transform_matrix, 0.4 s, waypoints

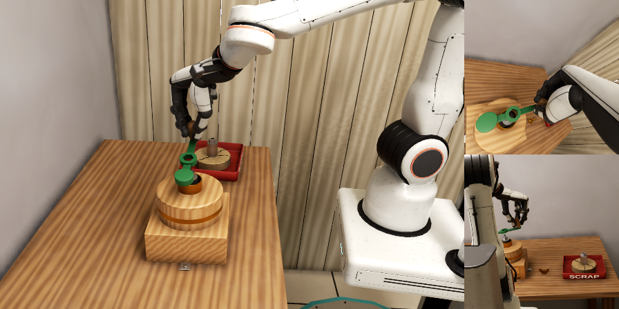R 556 38 262, 5 -9 -99, 80 -59 10, 9, tips 22 49 176, 33 74 177, 8 83 177, -14 61 79, -31 60 72. Base. Camera 348 844 641, 12 -87 -47, -99 -16 4
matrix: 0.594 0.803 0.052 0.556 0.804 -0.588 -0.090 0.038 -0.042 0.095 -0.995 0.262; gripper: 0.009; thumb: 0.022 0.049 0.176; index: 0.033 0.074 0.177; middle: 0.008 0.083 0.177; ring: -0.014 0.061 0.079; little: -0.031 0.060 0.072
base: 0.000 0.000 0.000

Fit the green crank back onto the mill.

matrix: 0.560 0.827 0.052 0.555 0.826 -0.552 -0.113 0.042 -0.065 0.107 -0.992 0.245; gripper: 0.000; thumb: 0.026 0.086 0.160; index: 0.030 0.061 0.172; middle: 0.007 0.064 0.168
